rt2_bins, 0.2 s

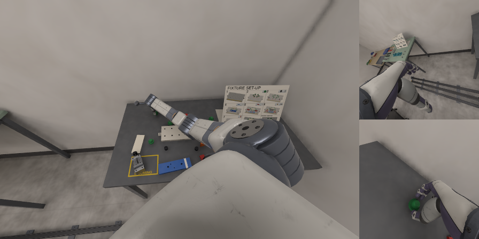R 701 -380 40, -1 0 -100, 76 -65 -1, 38, tips 15 20 124, 24 73 125, 6 73 125, -10 40 66, -21 39 60. L 332 511 484, 0 0 -100, -100 0 0, 96, tips 15 12 123, 21 -106 124, 4 -106 125, -13 -107 122, -28 -104 102. Base. Head -45 50. Camera 105 -54 722, 45 -45 -77, -71 -71 0

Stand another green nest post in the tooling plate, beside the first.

0 128 128 127 128 128 128 156 128 128 128 128 128 128 128 128 128 128 128 128 128 128 128 128 128 128 128 128 128 0 128 128 128 128 128 128 128 128 128 128 128 128 128 128 128 128 128 128 128 128
